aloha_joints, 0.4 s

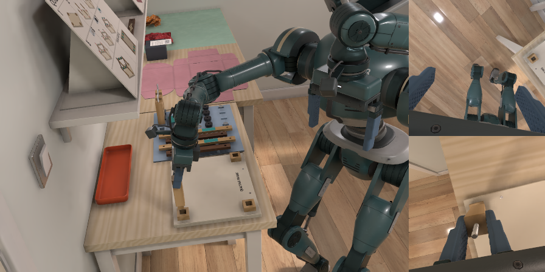R joints 80 23 -66 74 60 -105 79, 593 -167 146, 20 -16 -97, -59 -81 1, 25. L joints 144 33 -119 79 -48 103 -141, 450 214 398, 0 0 -100, 0 -100 0, 110. Torso joints 337. Base. Camera 1051 571 840, -51 -66 -55, -76 65 -8
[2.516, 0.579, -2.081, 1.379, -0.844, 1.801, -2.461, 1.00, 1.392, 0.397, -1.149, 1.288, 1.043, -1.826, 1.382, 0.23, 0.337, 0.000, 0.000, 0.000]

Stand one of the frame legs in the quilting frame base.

[2.516, 0.580, -2.081, 1.379, -0.844, 1.801, -2.461, 1.00, 1.382, 0.391, -1.153, 1.291, 1.038, -1.816, 1.379, 0.00, 0.337, 0.000, 0.000, 0.000]
